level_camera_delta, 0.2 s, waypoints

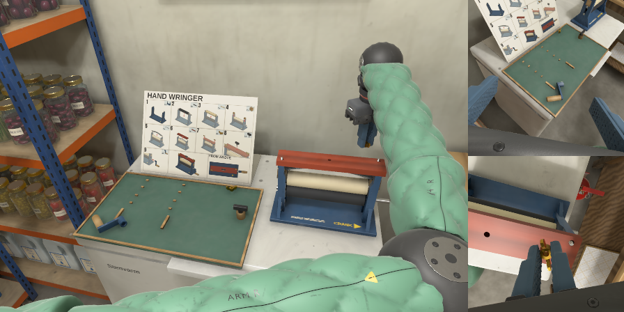R 312 472 706, 3 100 3, 97 -3 23, 13. L -633 353 707, 76 59 26, 29 4 -96, 110. Base. Camera 735, -3 58 82, 100 6 0

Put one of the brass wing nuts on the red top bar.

R533514492497512503488 L500500500
